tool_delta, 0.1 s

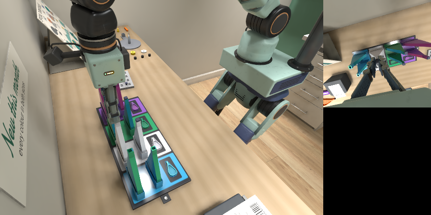R -112 335 331, -2 100 3, -46 -4 89, 11. Base. Camera 543, 2 68 73, 100 -3 0

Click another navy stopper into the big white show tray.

R500500503500500500498 B500500500
